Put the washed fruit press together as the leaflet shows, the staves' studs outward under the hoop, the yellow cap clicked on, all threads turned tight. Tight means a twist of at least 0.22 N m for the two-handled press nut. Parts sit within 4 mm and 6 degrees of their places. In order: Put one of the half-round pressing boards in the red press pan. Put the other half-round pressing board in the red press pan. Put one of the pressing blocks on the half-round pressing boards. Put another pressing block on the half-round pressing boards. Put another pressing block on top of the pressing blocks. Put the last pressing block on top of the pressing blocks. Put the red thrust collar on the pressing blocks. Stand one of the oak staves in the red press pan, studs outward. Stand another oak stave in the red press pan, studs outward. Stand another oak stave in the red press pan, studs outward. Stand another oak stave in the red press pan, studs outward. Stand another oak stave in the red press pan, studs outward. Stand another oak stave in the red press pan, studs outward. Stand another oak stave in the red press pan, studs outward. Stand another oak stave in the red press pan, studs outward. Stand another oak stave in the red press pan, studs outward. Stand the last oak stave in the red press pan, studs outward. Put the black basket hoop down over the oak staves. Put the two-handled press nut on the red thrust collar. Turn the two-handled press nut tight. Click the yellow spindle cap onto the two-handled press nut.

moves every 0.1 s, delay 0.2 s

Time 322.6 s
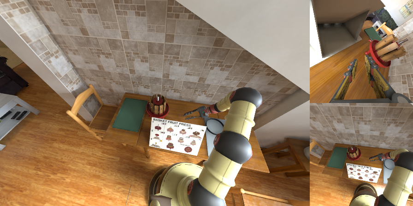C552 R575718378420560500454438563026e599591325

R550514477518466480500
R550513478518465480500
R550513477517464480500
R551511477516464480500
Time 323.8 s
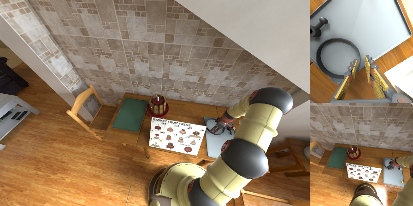C552 R635734353498600499432498427026e601576309

hold
hold
hold
hold
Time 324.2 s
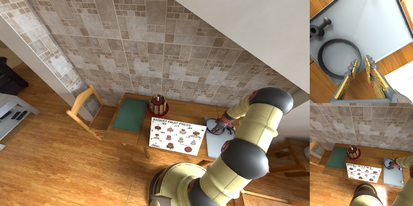C552 R635734352500600500434500425026e601575309

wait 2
R498501500
R498506501
R498513501500499500500
R499517501
R499514500
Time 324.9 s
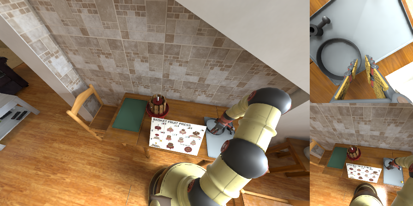C552 R635737353500600500434500425026e602577310

R499509499
hold
hold
hold
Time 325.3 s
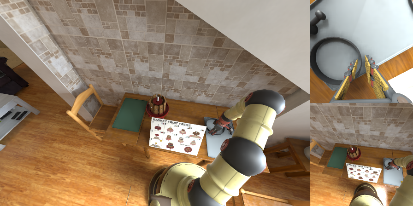C552 R635743353500600500434500425026e603582312

R499499499500500500474
hold
R499498500
hold
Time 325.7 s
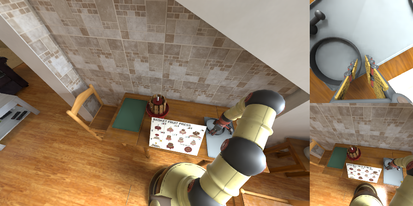C552 R635743353500600500434500425026e603582312

hold
hold
hold
hold
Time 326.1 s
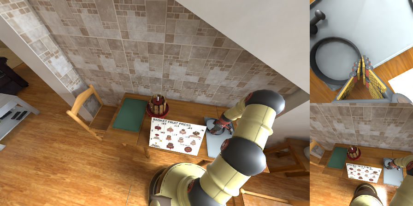C552 R635743353500600500434500425002e603582312

hold
hold
hold
hold
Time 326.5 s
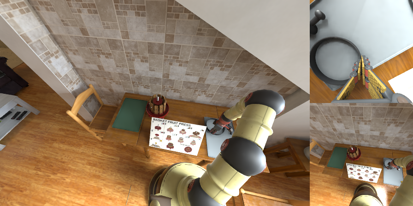C552 R635743353500600500434500425002e603582312

R499492499
R499485499
R497476501501499500500
R492470502502497499500
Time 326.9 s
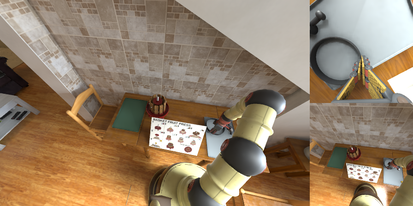C552 R635741353500600499434499425002e603581312

R483466506503494498500
R473465510505490498500
R464463515506487498500
R457461519507485498500
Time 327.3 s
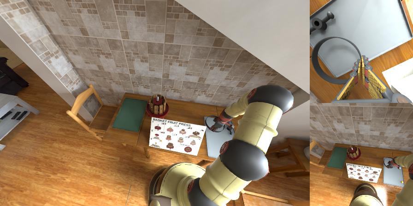C552 R629729355501600503439503421002e597572308

R452461521508483498500
R450462521508483499500
R449464522507482500500
R448465523506482500500
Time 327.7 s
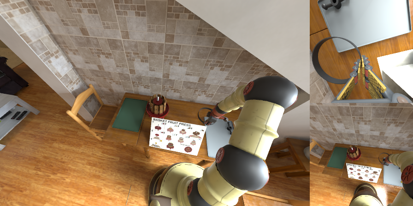C552 R611713363503599514460514409002e583559303

R447466523506481500500
R447466524506480500500
R447467524505480500500
R447468525503479500500
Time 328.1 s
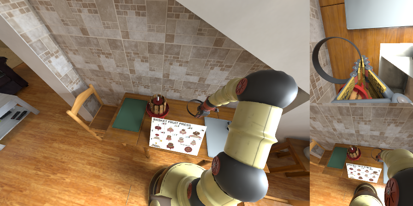C552 R589699373500598522487522403002e569549297

R446470525502477500500
R446471526500475500500
R446474526498473499500
R446478527496471497500
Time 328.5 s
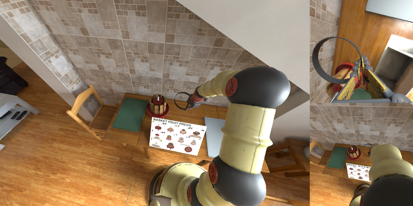C552 R565686384493597523520524405002e558545294

R446485527494470495500
R447491527492469493500
R451499526490469490500
R457505523490472488500
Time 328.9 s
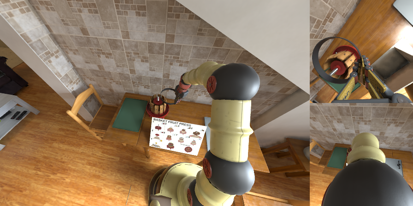C552 R542679396493599510560512421002e549547301

R469506516493479490500
R482504509496487494500
R493500503499494498500
hold
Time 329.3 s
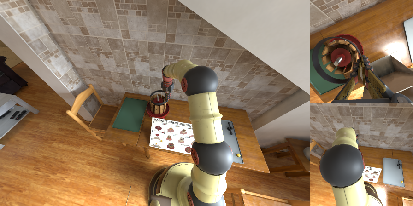C552 R526681404509599495585490448002e537559314

hold
hold
hold
hold
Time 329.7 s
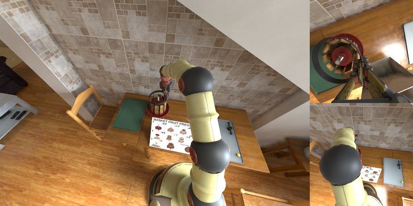C552 R524681405510599495587489451002e534561317

R502498499501500501500
hold
hold
hold
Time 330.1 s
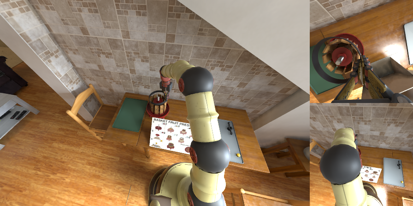C552 R524682405510599496587489451002e534561317

hold
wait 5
R502497499
hold
R501497498
